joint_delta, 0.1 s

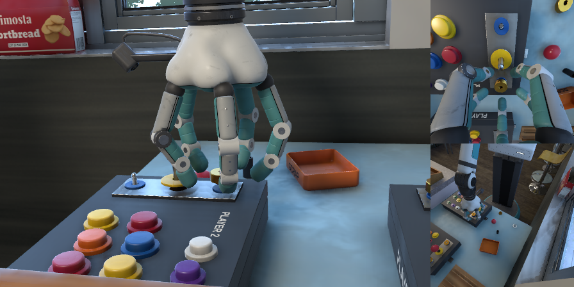R joints 2 48 97 0 35 -26, 614 -17 877, 0 0 -100, 91 41 0, 58, tips 0 -38 147, 35 -11 146, 22 30 147, -22 30 146, -35 -11 146. Torso joints 765. Base. Camera 619 -515 1050, -2 96 -28, 100 1 -5

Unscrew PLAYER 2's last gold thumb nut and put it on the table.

R502500501497500505499t500501499i500500500m500500500r500500501l500500501 B500500500
